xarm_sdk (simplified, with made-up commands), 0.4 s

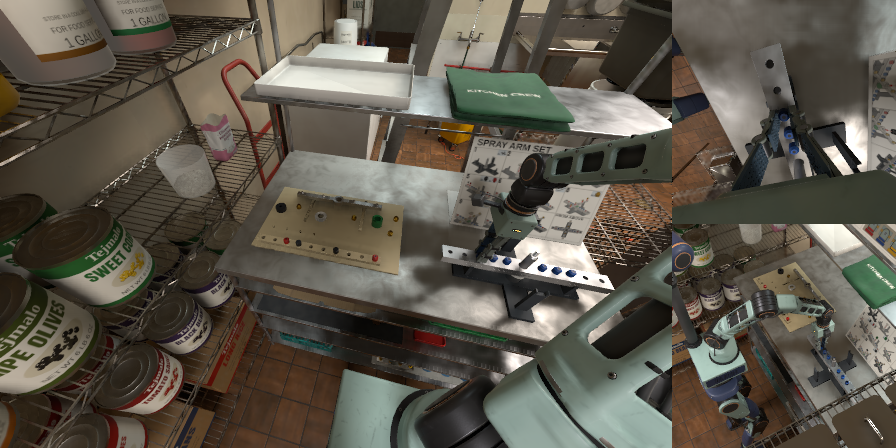R 488 -153 100, 0 0 -100, 100 1 0, 18. Base. Camera -4 153 677, 65 16 -75, 24 -97 0
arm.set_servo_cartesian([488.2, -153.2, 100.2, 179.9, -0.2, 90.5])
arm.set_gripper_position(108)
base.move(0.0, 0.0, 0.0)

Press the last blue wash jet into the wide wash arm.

arm.set_servo_cartesian([488.0, -152.2, 101.2, 179.9, -0.2, 90.5])
arm.set_gripper_position(171)
